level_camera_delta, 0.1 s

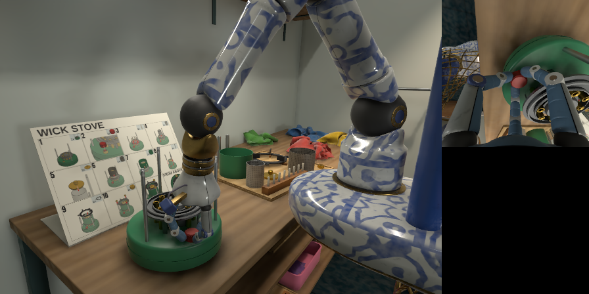R -53 317 500, -8 99 11, -54 -13 83, 22, tips 0 -13 143, 20 7 146, -19 10 146. Base. Camera 394, 0 25 97, 100 -1 0

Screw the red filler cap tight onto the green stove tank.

R500498499500508500485t500509495i474492486m522489487 B500500500
